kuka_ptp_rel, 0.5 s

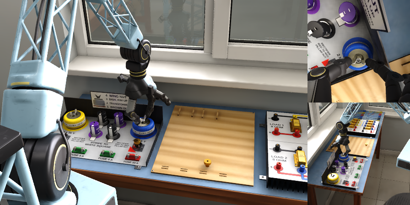R joints -24 41 -15 109 18 31 9, 682 132 69, 3 -1 -100, 98 -20 3, 32, tips 0 -29 175, 30 124 157, 0 26 178, -30 119 161. Torso joints 505. Base. Camera -294 -512 841, 73 44 -52, 49 -87 -4

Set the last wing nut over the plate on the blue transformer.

PTP_REL {A1 -8.75, A2 2.40, A3 -11.19, A4 -0.78, A5 10.80, A6 3.73, A7 33.76}
GRIP(16.8)
